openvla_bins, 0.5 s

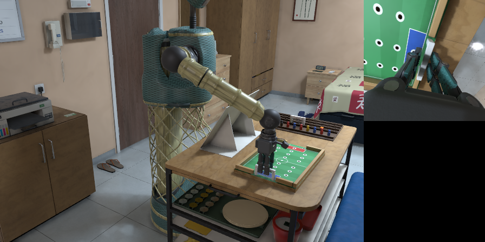R 367 209 1421, 1 94 35, -61 28 -74, 24. Base. Camera 749, -1 -94 -34

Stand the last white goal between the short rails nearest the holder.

129 107 125 128 128 128 54 128 128 128
